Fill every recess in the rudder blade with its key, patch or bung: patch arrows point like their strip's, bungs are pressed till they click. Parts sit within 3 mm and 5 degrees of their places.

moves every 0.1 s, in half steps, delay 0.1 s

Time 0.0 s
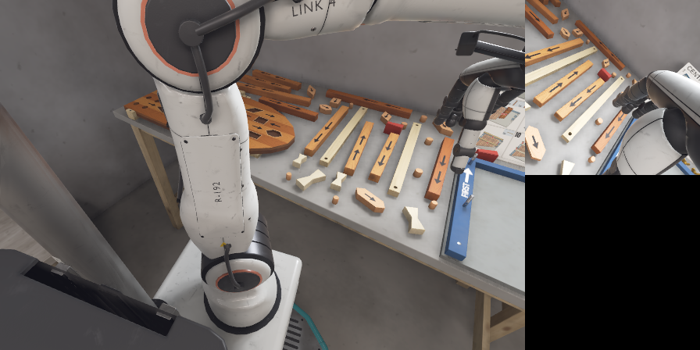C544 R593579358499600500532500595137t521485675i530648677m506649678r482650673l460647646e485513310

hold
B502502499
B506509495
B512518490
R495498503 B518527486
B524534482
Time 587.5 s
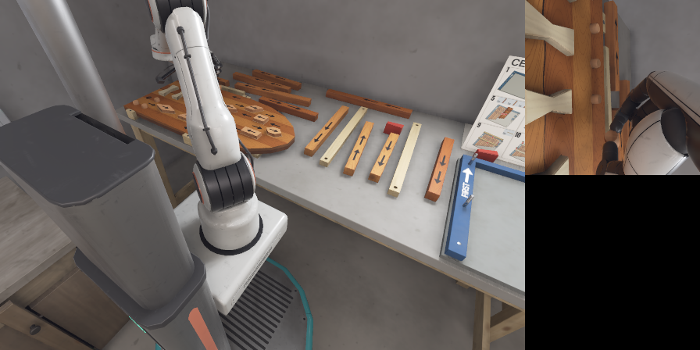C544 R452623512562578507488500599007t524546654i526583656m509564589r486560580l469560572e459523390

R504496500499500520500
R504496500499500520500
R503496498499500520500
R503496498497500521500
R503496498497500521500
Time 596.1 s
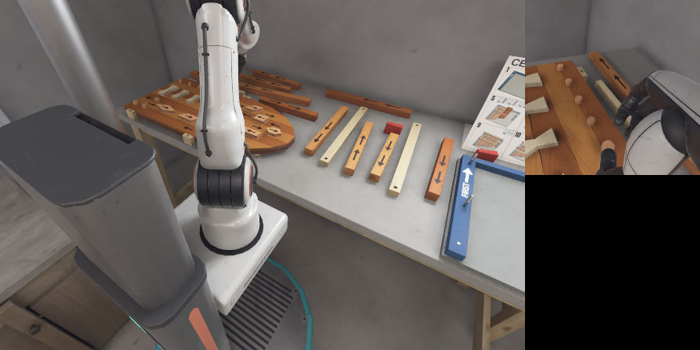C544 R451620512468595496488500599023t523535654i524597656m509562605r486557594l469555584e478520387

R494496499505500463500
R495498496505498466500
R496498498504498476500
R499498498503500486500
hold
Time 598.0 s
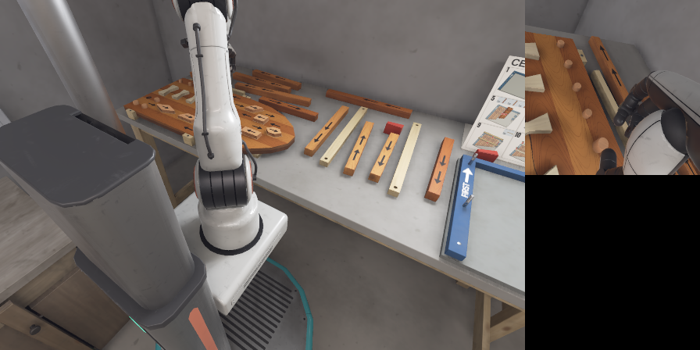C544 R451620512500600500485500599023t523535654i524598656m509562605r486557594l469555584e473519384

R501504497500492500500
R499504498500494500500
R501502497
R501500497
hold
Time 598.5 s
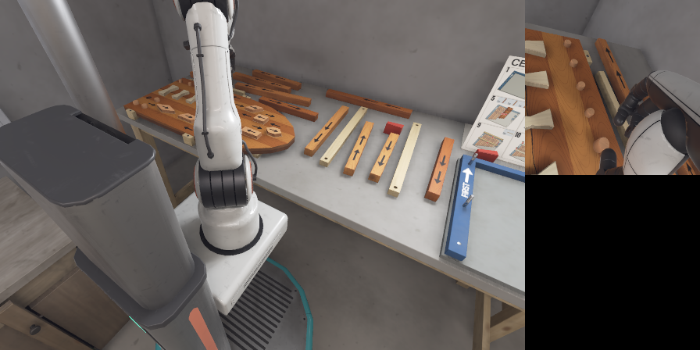C544 R451621512500600500479500598023t523535654i524598656m509562605r486557594l469555584e473519385

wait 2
R500506496t501506500i500495500
R500514496501500502500
R500522496i501495500
R501524497i500495500
R501520497i501495500
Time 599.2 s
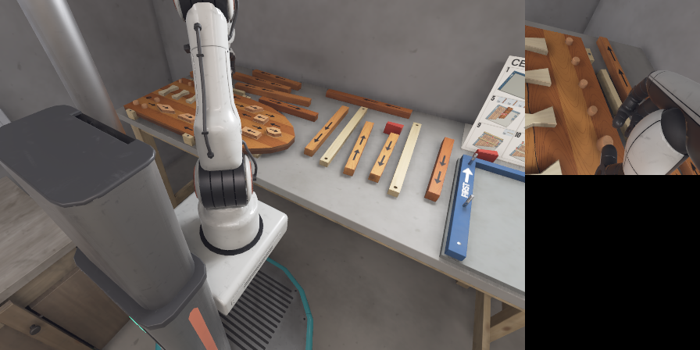C544 R451623512500600500479500598016t524541654i524594656m509562605r486557594l469555584e473519385

R501510497t500501500i500495500
R501502497t500503500i501495500
Rt500503500i500495500
R502498499t500504500i501495500
Rt500504500i501495500
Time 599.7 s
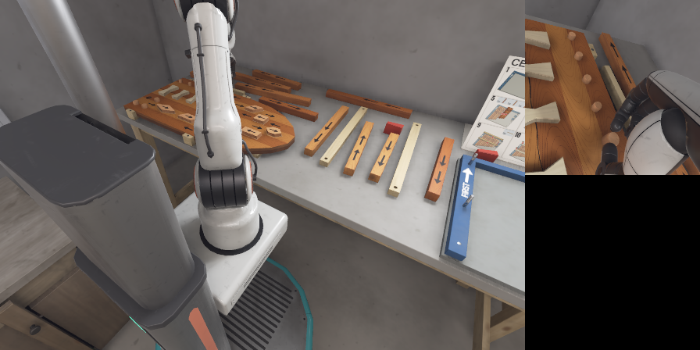C544 R451627512500600500479500598009t524544654i525586657m509562605r486557594l469555584e473520386

Ri501495500
R501498497t500500499i500499499
Rt500503498i500496497m500500498r500500497l501500498
Rt501507497i501493496m500499495r500500496l501501496
R501496497t501509497i501492496r500500496
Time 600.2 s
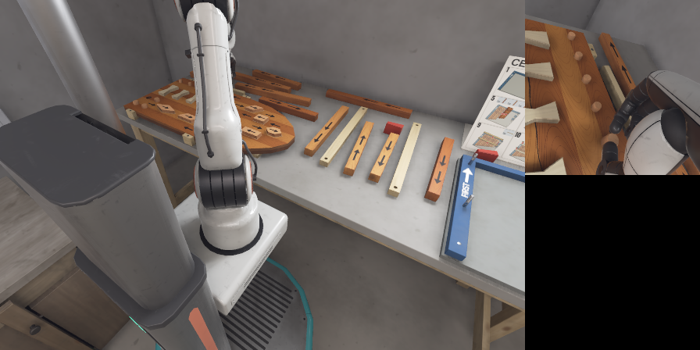C544 R451627512500600500479500598006t524545654i526582656m509562605r486557594l470555584e473520387

R501488497t501510496i501491496m500500495r500500496l501501496
R501478497t501508497i501494497m500500495r500500496l501501497
R499468498t501505498i501496498r500500496l501501497
R493466497m500500496r500501496l500501497
R473478496m500500496r500501496l500501497
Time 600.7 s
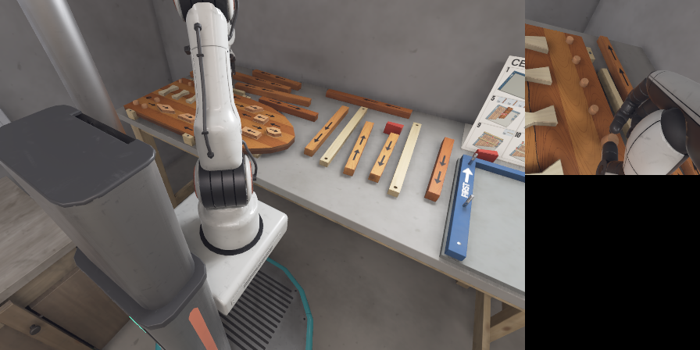C544 R451623512500600501479499598005t524545655i526582657m510561596r486557587l470557578e473519385

R449490495m500501496r499501496l500501497
R422496493
R399498491t500506498i500495498m500502498r499502498l500501498
R391498489t501507498i501494498m500502498r500502498
R389498490t500508497i501493497
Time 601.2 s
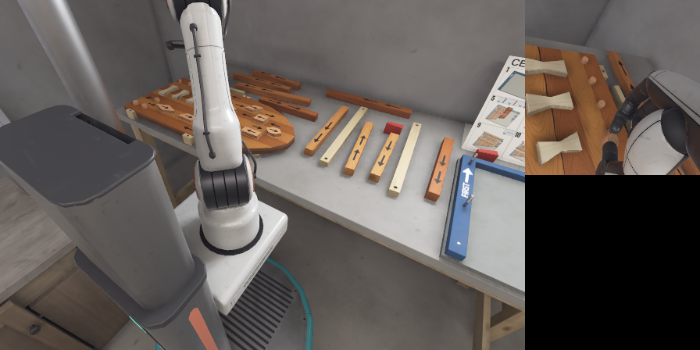C544 R434621511500600500479500598006t525545655i526582657m510563591r486558582l469559574e469520385

R390496492t501509496i502492496r500502498l500500499
R392500491i502491495m500500499
R389498490t501510496
R389498490
R390498492
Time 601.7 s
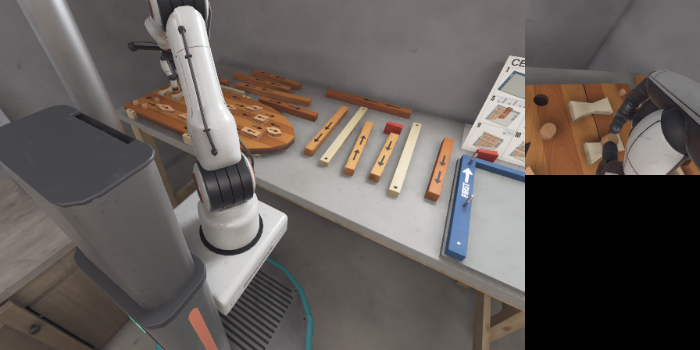C544 R407621510500600500480500598006t524546655i526582657m510564589r486561579l469559572e459523389

R396500490
R409510492
R432518494
R462518496499500503500
R485510498
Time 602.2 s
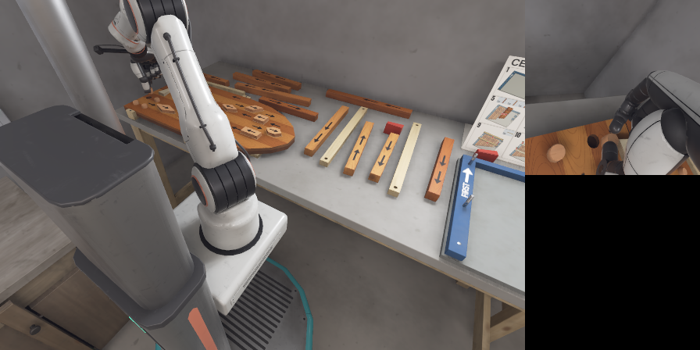C544 R379622508501600500480500598006t524546655i526582657m510564589r486561579l469559572e447530395

R499504498
Rt501507497i501493497
R502498499t500505498i500496498
hold
Rt501505498m500500501l501500501
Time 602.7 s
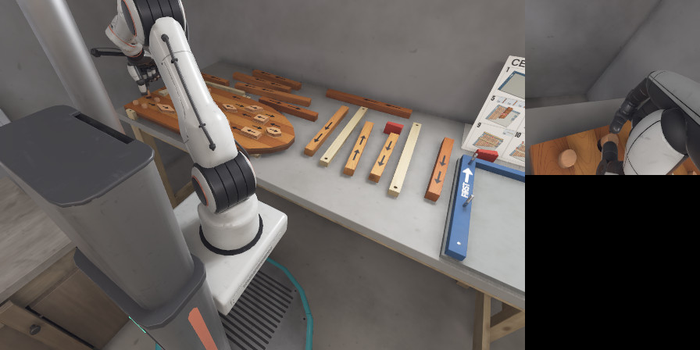C544 R375625508500600500480500598006t524546655i526582657m510564589r486561579l469559572e446530396

Rr500500501
hold
R503496501
hold
R502498499
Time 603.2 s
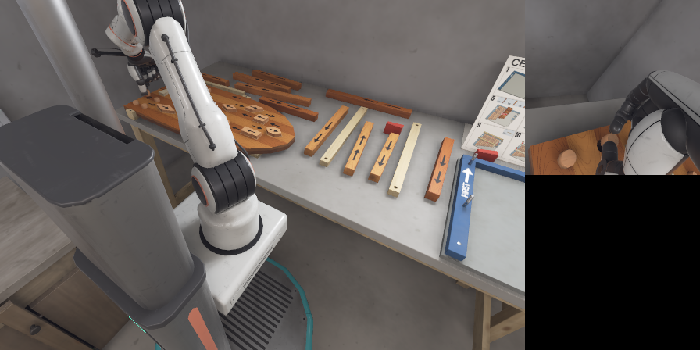C544 R375625508500600500480500598006t525546655i525582657m509564590r486561580l469559573e446531396

hold
hold
R501500497
R502504496
R502506496
R502506499
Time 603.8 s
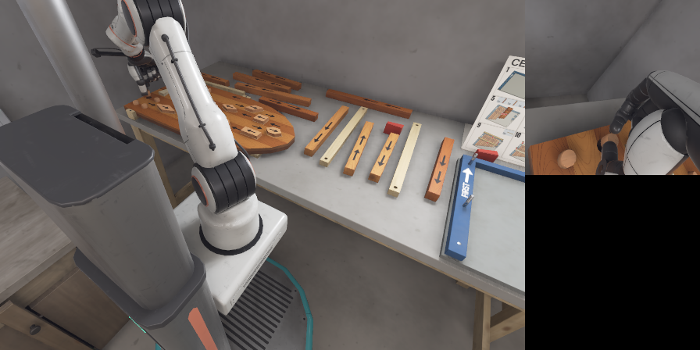C544 R375625508500600500480500598006t525546655i525582657m509564590r486561580l469559573e446531396

R502506499
R502504499
R502502499
R502502499
R502504499
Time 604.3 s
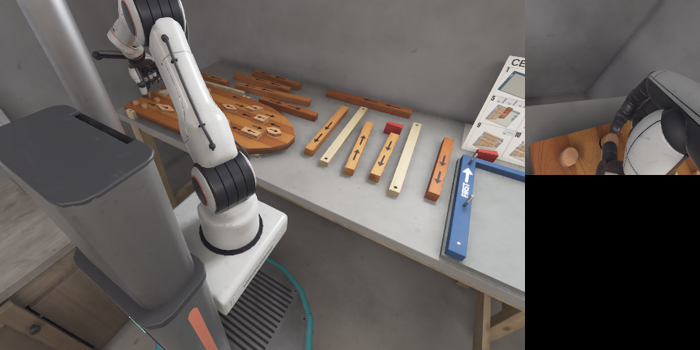C544 R375627508500600500480500598006t525546655i525582657m509564590r486561580l469559573e446531396

R501504497i501495498
R501506497t500506497
Rt500507497i501494497r499500499
Rt500508497i501493497m500500499
R502502499t501509496i502492496l500500499
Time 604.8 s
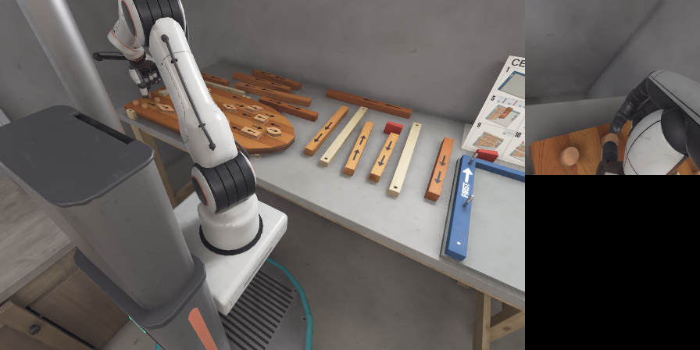C544 R375628508500600500480500598006t524546654i526582657m509564590r486561580l469559573e445531396

Rt501510496i502491496
Rt502516493i503486493m500500501l501500501
R501504497t503522489i504480488
R500508496t503523489i504479488l501500500
R502510496t503524489i505478488m500500499
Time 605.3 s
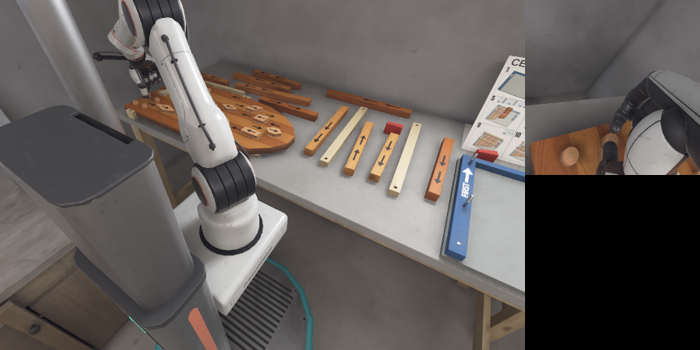C544 R375628508500600500480500598006t524546654i526582657m510564590r485561580l469559573e445531396

R502512496
R501516494
R501518494
R501520494
R501522494
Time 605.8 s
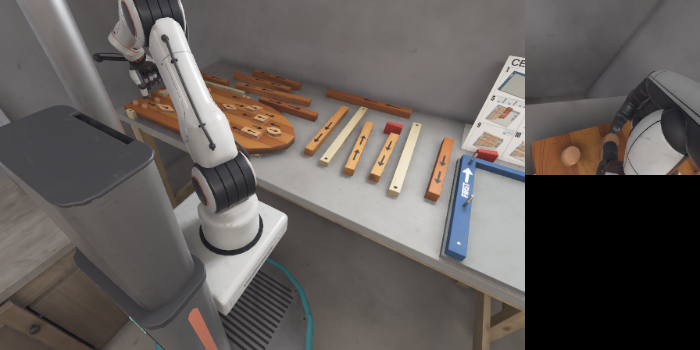C544 R375629508499600501479499598006t524546655i525582657m510564589r485561580l469559572e445531396

R503526493
R503528493
R504522495
R504524495
hold
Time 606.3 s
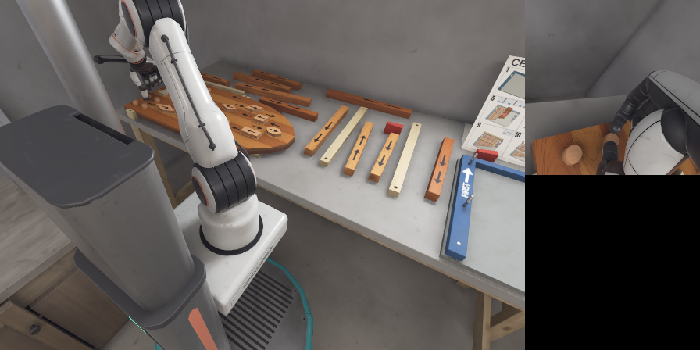C544 R375630508499600501479499598006t524546655i525582657m510564589r485561580l469559572e445531396

R504520495
R502514496
R502508496
R501502497
R502498499
hold
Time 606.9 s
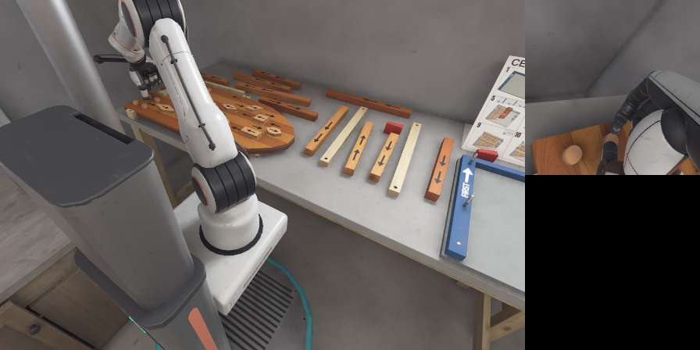C544 R375630508500600500480500598006t524546655i525582657m510564589r485561580l469559572e445531396

Rt503522489i504480487r500501499
Rt502517492i503484491m500501499r500501498l500501499
Rt501513494i502488493m500501498r500502497l500501498
Rt500506497i500494497m500500499r500500499l500500499
R505498497t501500500i501500500m500499501r500499501l501499501
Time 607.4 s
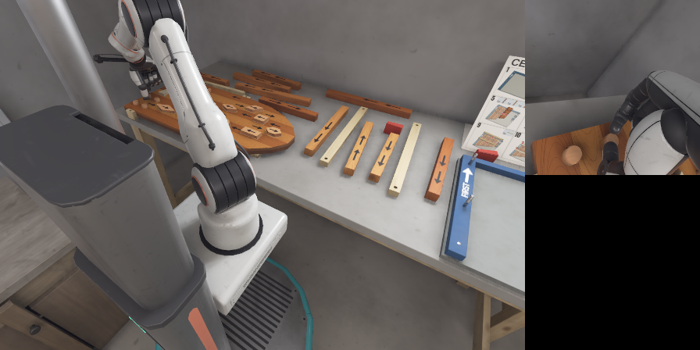C544 R375630508500600500480500598006t523546655i526582657m510565588r485562578l468560571e445531396

Rt501499500i500501500
Rt500498500i499502500
Rt500497500i499502500
Rt500496500i500503500
R502492499t500494500i499509499m500499506r500500504l501497503
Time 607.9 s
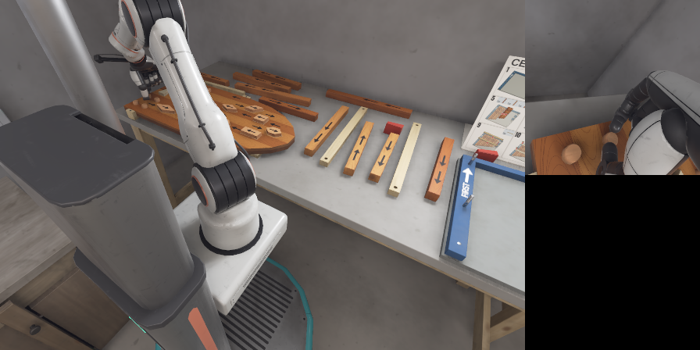C544 R376630507500600500480500598009t524544655i526584658m510564589r486561579l469559572e445531396

R502484499t500497500m500499508r500498505l501497508
R502466499t500500499i499504500m499499508r500496506l501498505
R501446497t500502500i499500500m499500508r500498508l501499503
R499436498m500499508r500500506l501500502
R499440498t500501500r500500506
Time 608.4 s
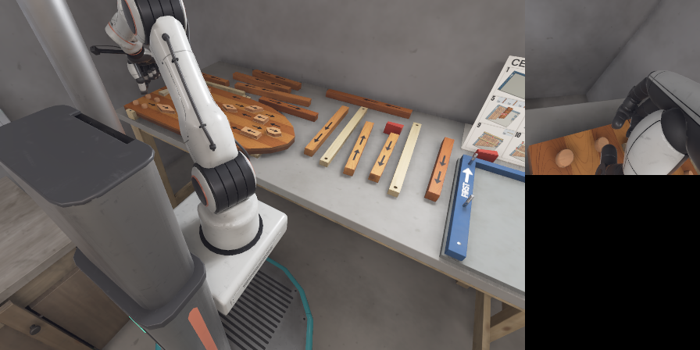C544 R376623507499600500480500598015t524541654i525592657m509562599r486557587l469556578e446530395

R502456499m500500503r500500503l500500502
R500476500r500500503l500500502
Rl500500502
Rm500500501r500500501l501500503
hold
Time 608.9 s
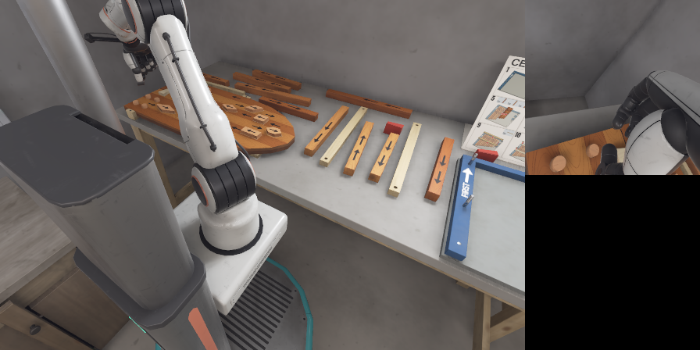C544 R375614508500600500480500598014t524542655i524592657m509562605r486558594l469556582e447529394

hold
R501490497t499494500i499505499
R502478496t498488503i498511502
R507456493t496485511i497515512
R517440486t497486518i498512520
R536430470t502486517i500510515
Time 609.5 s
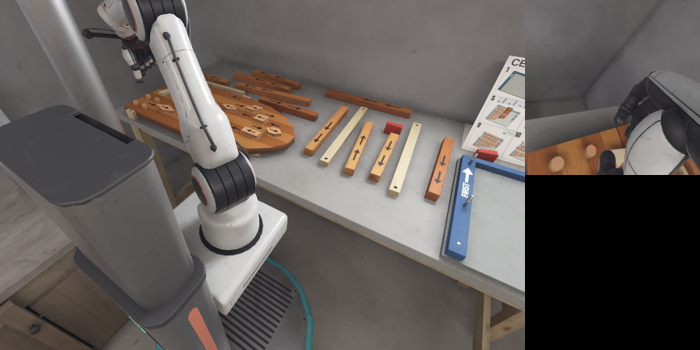C544 R376609507500600500480500598031t522531659i522603662m509562605r486557594l470556584e448528392

R555430456t502485509i500514507
R562438448t500482504i500519502
R562452448t500483501i500521501
R545474462t500481500i500518500
R526490478t499482499i500512500
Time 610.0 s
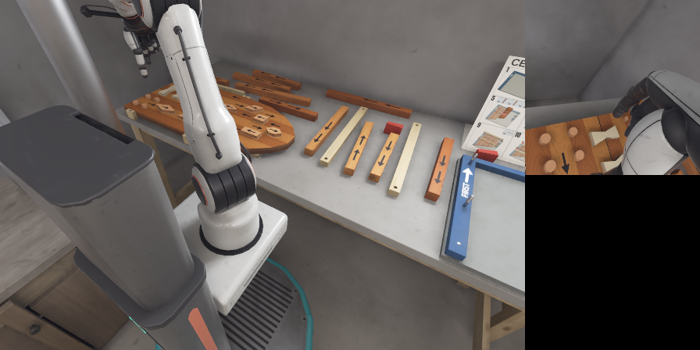C544 R387593497499600501480499598066t522507677i521627678m509562605r486557594l470556584e459519378

R512498490t499486498i500511498
hold
hold
Rt500499500i500502500
hold
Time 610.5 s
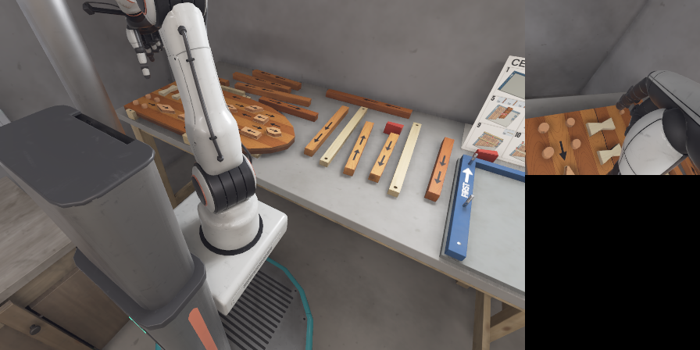C544 R392591493499600500480500598098t522485675i521648676m509562605r486557594l470556584e462517375

hold
hold
hold
hold
hold
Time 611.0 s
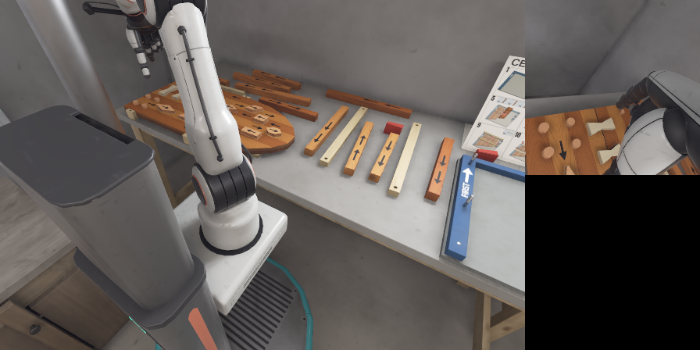C544 R392591493500600500480500598100t521484675i521649676m509562605r486557594l470556584e462517375

hold
hold
hold
hold
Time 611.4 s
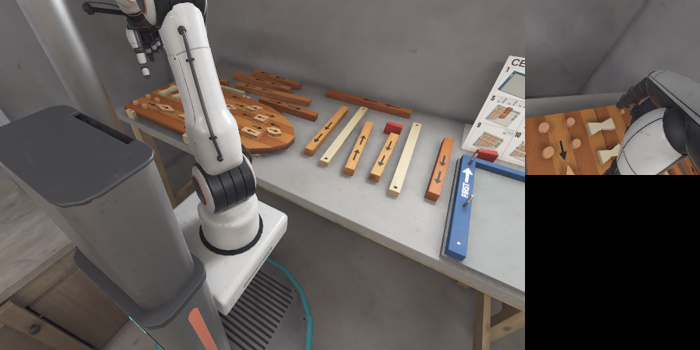C544 R392591493500600500480500598100t521484675i521649676m509562605r486557594l470556584e462517375

hold
hold
hold
hold
hold
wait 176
done
